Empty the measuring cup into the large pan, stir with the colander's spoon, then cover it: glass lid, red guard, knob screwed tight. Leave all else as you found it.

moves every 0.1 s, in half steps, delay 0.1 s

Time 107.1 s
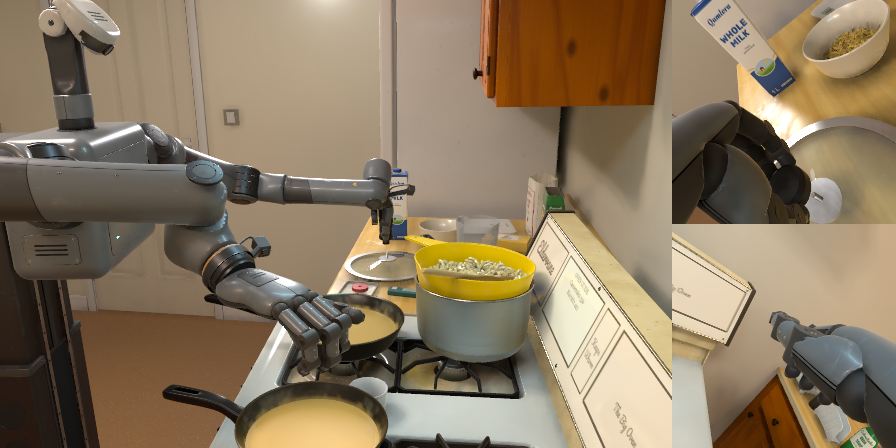C516 R492584399531591472568458440000t566595579i527581604m506585610r484579605e379527396 L530626655500600500490500401032t518477623i526428624m506429624r486457556e437579623

hold
L503504503
L504512507t501479494i499513497
L504520507m500510497
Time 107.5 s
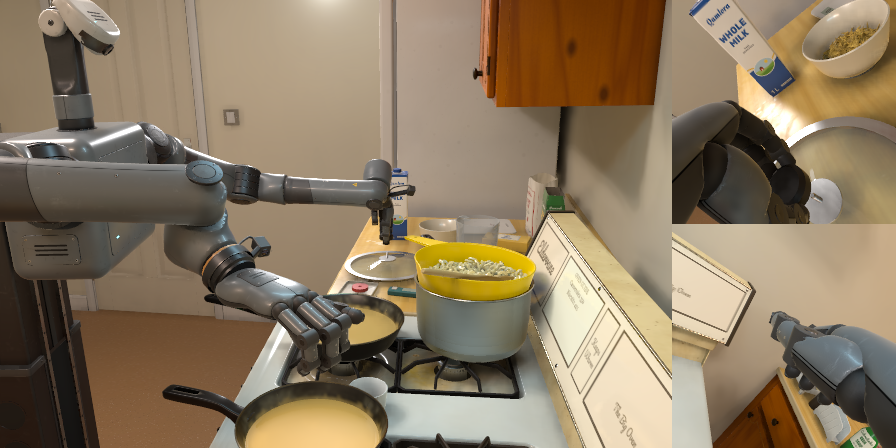C516 R492584399532591472568458440000t566595579i527581604m506585610r484579605e379527396 L531627656500600500490500400032t518477623i526428624m506429624r486457556e437579623

L505522506
L504518505
L501512502
L498506501
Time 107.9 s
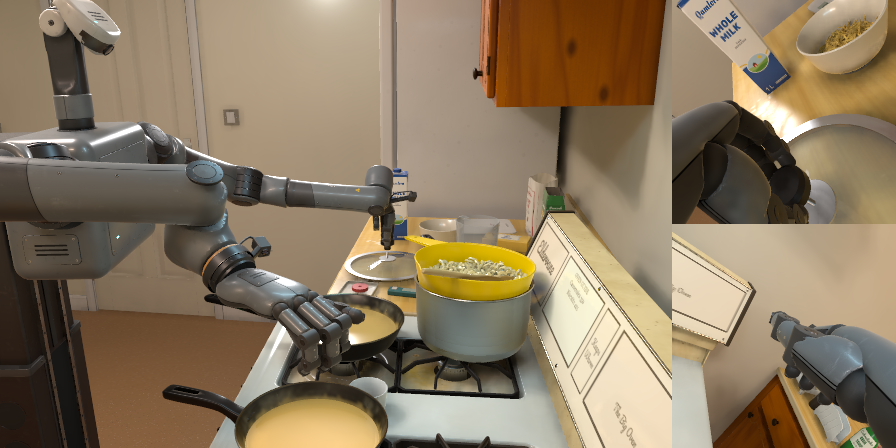C516 R492584399531591472568458440000t566595579i527581604m506585610r484579605e379527396 L532631657500600500490500401031t517477623i526428624m506429624r486457556e438580621

L498502501
hold
hold
hold
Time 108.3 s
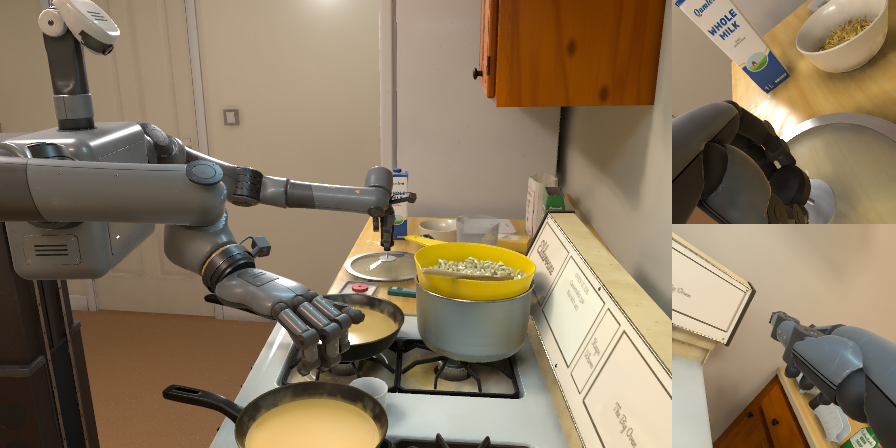C516 R492584399532591472568458440000t566595579i527581604m506585610r484579605e379527396 L532631657500600500490500401031t517477623i526428624m506429624r486457556e438580621

hold
hold
hold
L500504500
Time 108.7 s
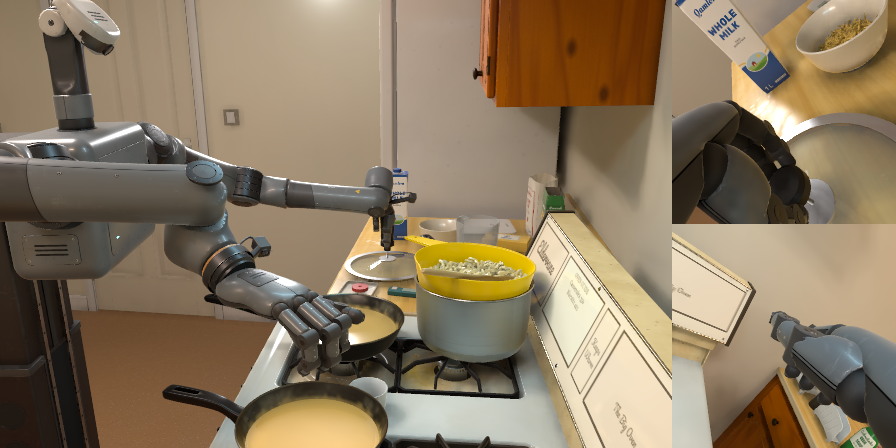C516 R492584399531591472568458440000t566595579i527581604m506585610r484579605e379527396 L532631657500600500490500401031t517477623i526428624m506429624r486457556e438580621

L499508498498498501500
L499510498
L502512499500500500500
L502512499
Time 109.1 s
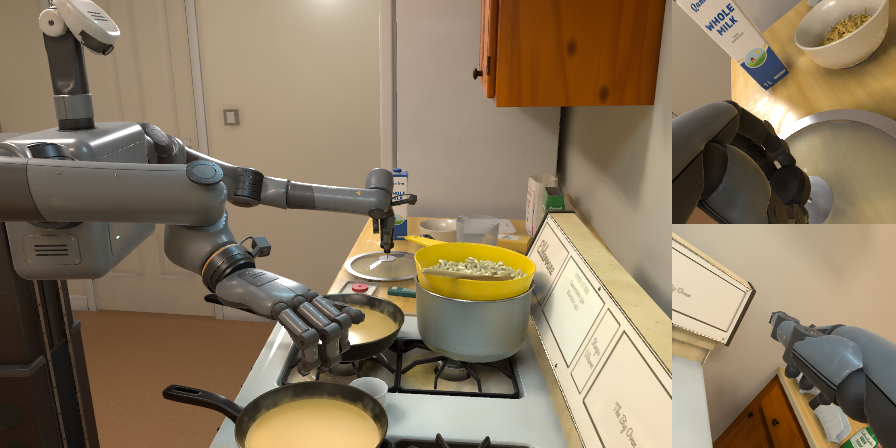C516 R492584399531591472568458440000t566595579i527581604m506585610r484579605e379527396 L532633657500600500491500400031t517477623i526428624m506429624r486457556e439580620

L499510498
hold
L498506501
hold
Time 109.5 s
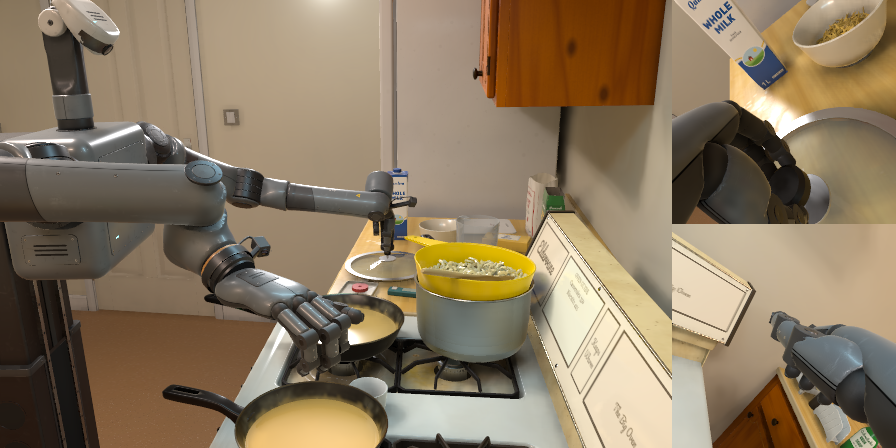C516 R492584399532591472568458440000t566595579i527581604m506585610r484579605e379527396 L532634657500600500491500400031t517477623i526428624m506429624r486457556e439581620

L500500500500500500500
hold
hold
hold
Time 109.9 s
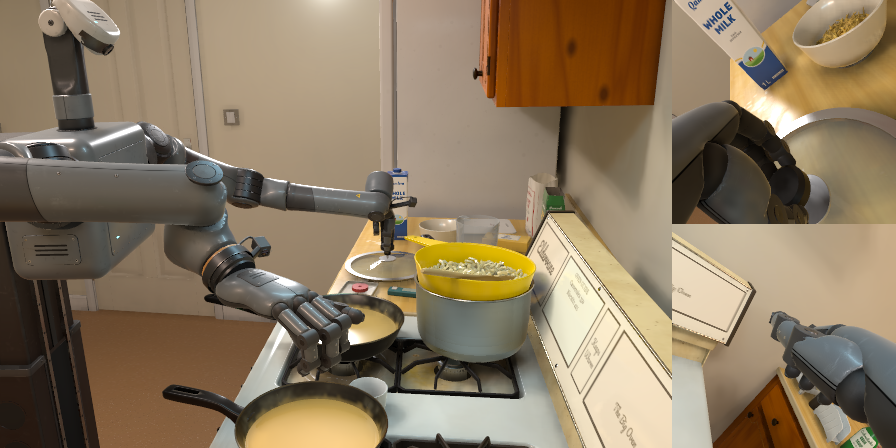C516 R492584399531591472568458440000t566595579i527581604m506585610r484579605e379527396 L532634657500600500491500400032t516477623i526429624m506429624r486457556e439581620

hold
hold
hold
hold
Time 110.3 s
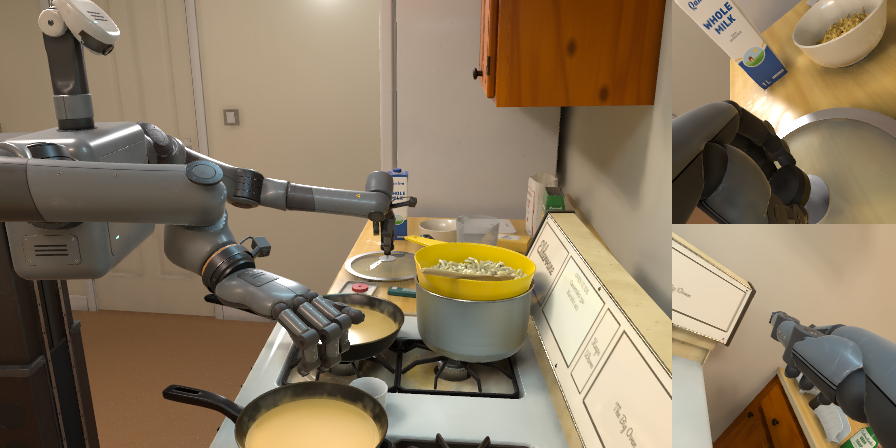C516 R492584399532591472568458440000t566595579i527581604m506585610r484579605e379527396 L532634657500600500491500400032t516477623i526428624m506429624r486457556e439581620

hold
L498502501498524501500
L498502501498552501500t504472492i499515497m500513496
L500502503499574498500t504471491i499516496m500514495
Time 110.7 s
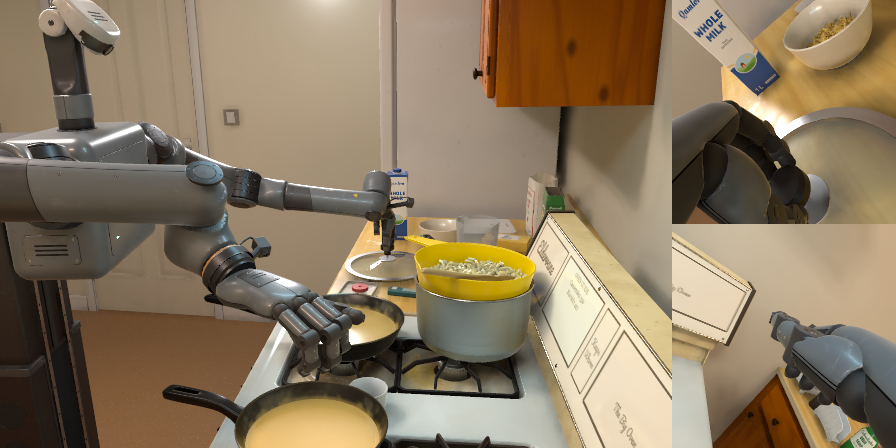C516 R492584399531591472568458440000t566595579i527581604m506585610r484579605e379527396 L532634657499600500478500402031t517477623i526429624m506429624r486457556e437581622

L500502503499590498500
L501502502499596498500e438478551
L501502502499596498500
L501502502500594500500
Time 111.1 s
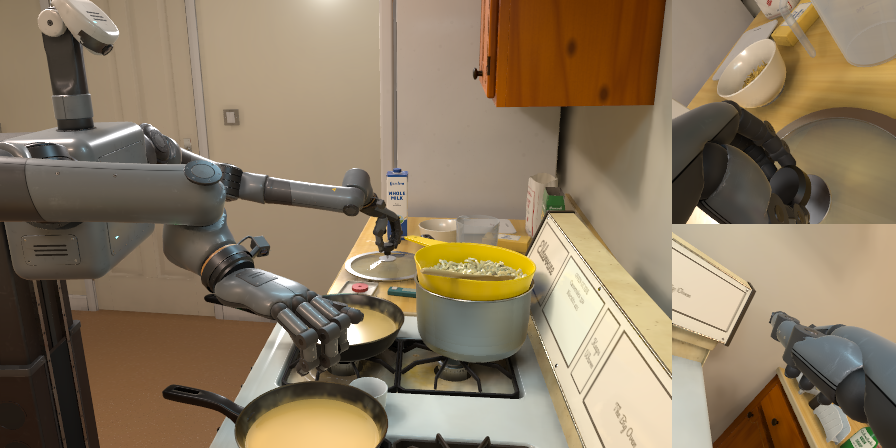C516 R492584399532591472568458440000t566595579i527581604m506585610r484579605e379527396 L531635657500600500422499437031t517477623i526429624m506430624r486457556e423579633

L501502502500590500500
L501502502499584498500e512468508
L501502502499578498500
L501502502499572498500
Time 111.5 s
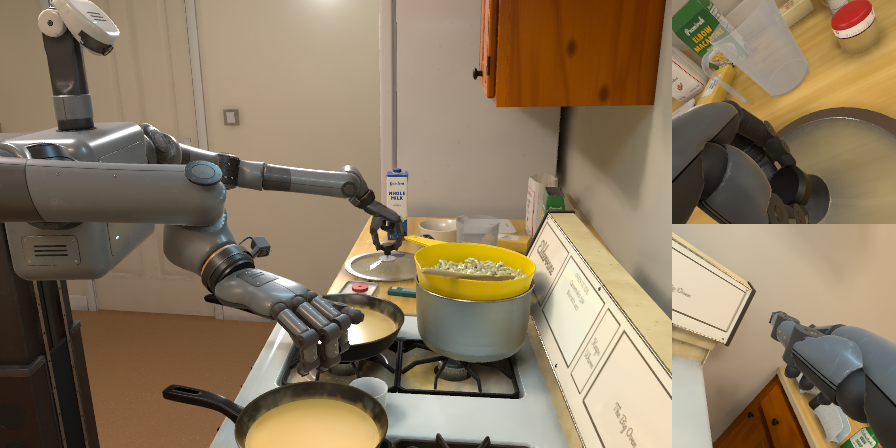C516 R492584399532591472568458440000t566595579i527581604m506585610r484579605e379527396 L531635657500600500400500499031t518477623i526429624m506430624r486457556e421572637

L503502500499566498500
L502502499500554500500
L503502497500530500500
hold
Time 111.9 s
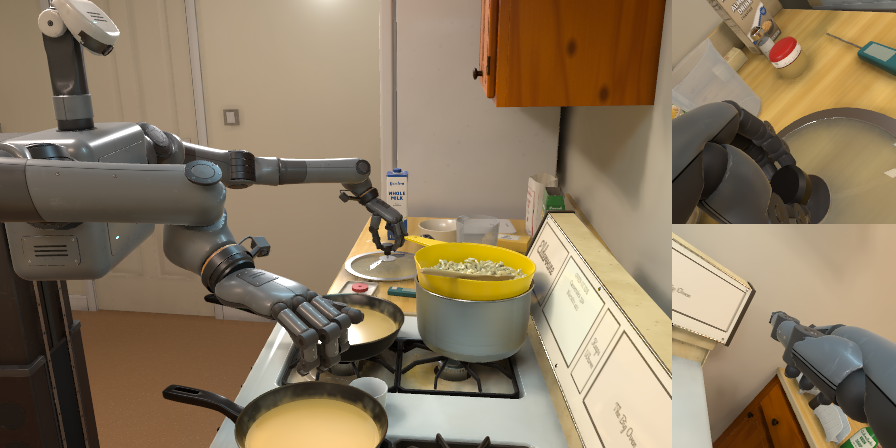C516 R492584399532591472568458440000t566595579i527581604m506585610r484579605e379527396 L532635658500600500409500542031t518477623i526429624m506430624r486457556e433570631

Lt502470490m500512496
hold
hold
L502502499
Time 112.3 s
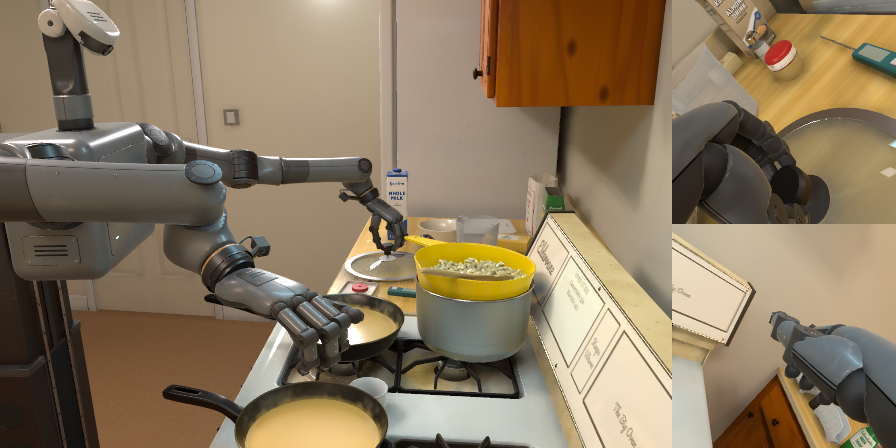C516 R492584399532591472568458440000t566595579i527581604m506585610r484579605e379527396 L532634658500600500410500543031t517477623i526429624m506430624r486457556e435570629

hold
hold
hold
hold
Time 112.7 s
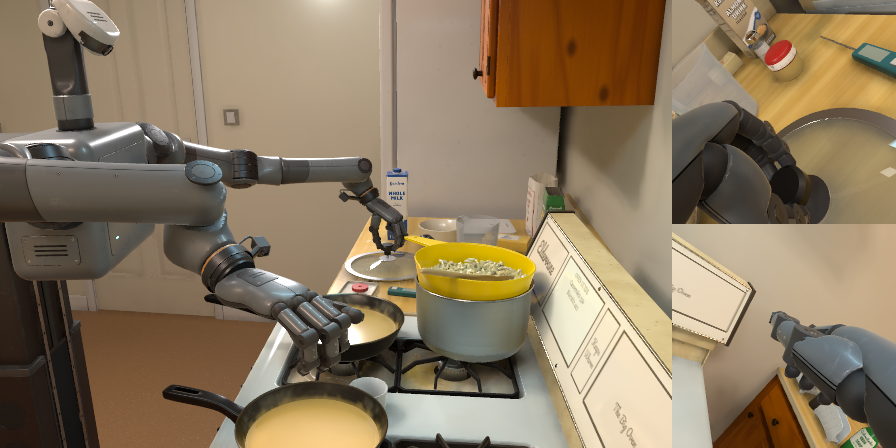C516 R492584399532591472568458440000t566595579i527581604m506585610r484579605e379527396 L531634658500600500410500543031t517477623i526429624m506430624r486457556e435570630

hold
hold
hold
hold
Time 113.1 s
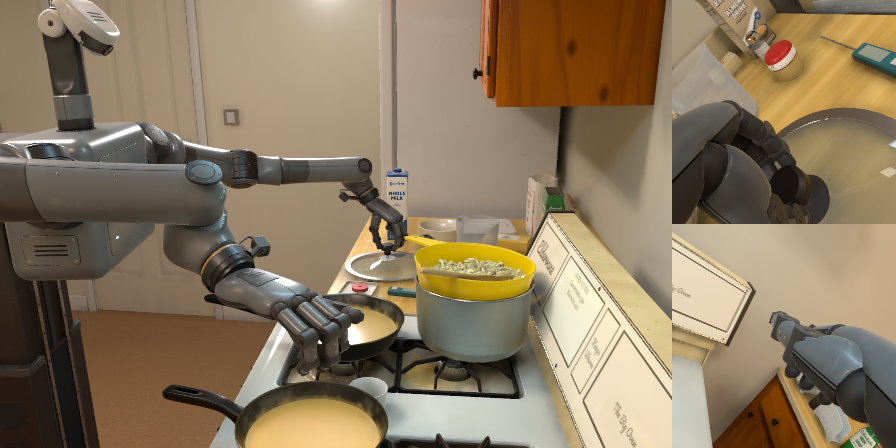C516 R492584399532591472568458440000t566595579i527581604m506585610r484579605e379527396 L532634658500600500410500543031t517477623i526429624m506430624r486457556e435570630

hold
hold
hold
hold
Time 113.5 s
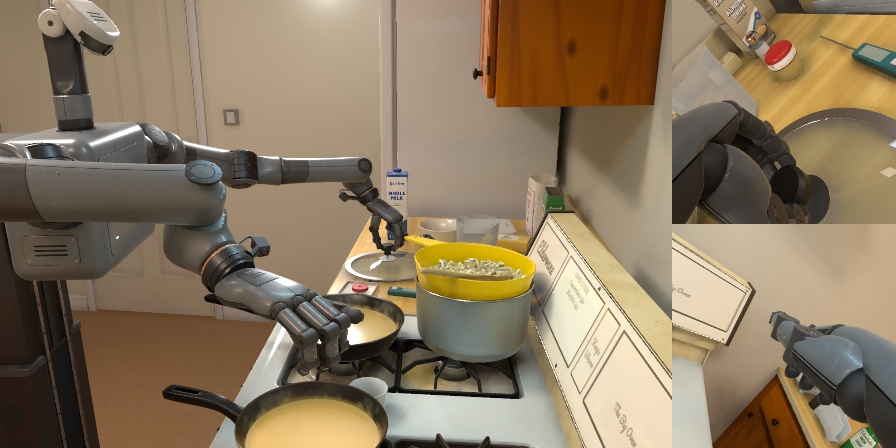C516 R492584399532591472568458440000t566595579i527581604m506585610r484579605e379527396 L532634658500600500410500543031t517477623i526429624m506430624r486457556e435570630

hold
hold
hold
hold
